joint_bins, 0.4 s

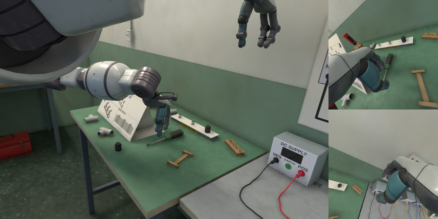R joints 146 65 -119 118 -109 86 -95, 651 -373 454, 0 1 -100, 82 -57 0, 66, tips 21 14 153, 29 101 155, 6 101 154. L joints 73 20 -84 114 20 -104 98, 577 -88 93, 2 -1 -100, -97 -25 -2, 44, tips 22 -26 153, 30 -90 155, 6 -91 154. Torso joints 523. Base. Camera -121 -499 496, 81 46 -37, 51 -86 4

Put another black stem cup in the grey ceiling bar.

128 128 128 128 128 128 128 142 128 128 128 128 128 128 128 128 128 119 158 123 172 122 117 139 94 128 128 128 128 128 128 128 128 128 128 128 128 128
